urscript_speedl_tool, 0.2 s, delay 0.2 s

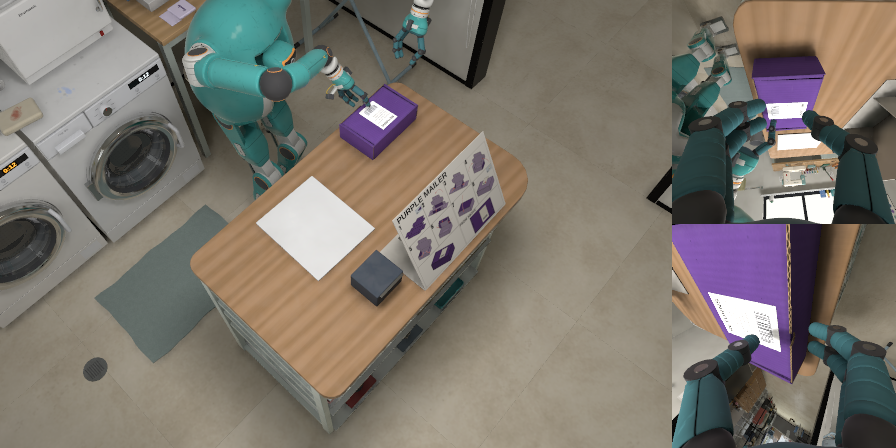R 28 1601 1377, 54 83 -12, -64 50 59, 54, tips 0 -36 146, 12 35 147, -12 35 147. L 187 1484 1470, -24 89 -38, 71 -11 -70, 40, tips 0 29 145, 12 -28 146, -12 -27 147. Base. Camera 2575, -3 87 48, 100 4 0

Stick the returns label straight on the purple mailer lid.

speedl(in_tool([0.074, -0.078, -0.156, -0.13, -0.06, 0.04]), a=5) # right
rq_move(144) # right
set_thumb([0.000, 0.000, 0.000]) # right
set_index([0.000, 0.000, 0.000]) # right
set_middle([0.000, 0.000, 0.000]) # right
speedl(in_tool([0.000, 0.000, 0.000, 0.00, 0.00, 0.00]), a=5) # left
rq_move(174) # left
set_thumb([0.000, 0.000, 0.000]) # left
set_index([0.000, 0.000, 0.000]) # left
set_middle([0.000, 0.000, 0.000]) # left
set_base([0.000, 0.000, 0.00])
